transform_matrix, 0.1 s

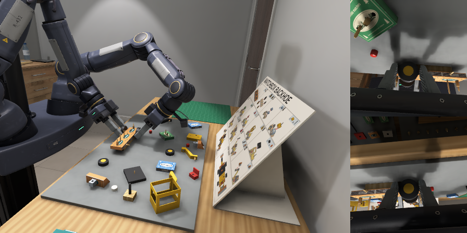R 361 44 33, 70 1 -72, -1 100 0, 40. L 438 45 38, -63 0 -78, 0 -100 0, 43. Base. Camera 686 -622 369, -17 92 -35, 98 21 7
right matrix: -0.718 -0.009 0.696 0.361 -0.007 1.000 0.006 0.044 -0.696 -0.001 -0.718 0.033; gripper: 0.040
left matrix: 0.777 -0.001 -0.630 0.438 -0.002 -1.000 -0.001 0.045 -0.630 0.002 -0.777 0.038; gripper: 0.043
base: 0.000 0.000 0.000

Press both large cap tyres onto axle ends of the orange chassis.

right matrix: -0.717 -0.014 0.697 0.360 -0.010 1.000 0.010 0.045 -0.697 0.000 -0.717 0.034; gripper: 0.050
left matrix: 0.776 -0.001 -0.631 0.439 -0.003 -1.000 -0.002 0.044 -0.631 0.003 -0.776 0.037; gripper: 0.050
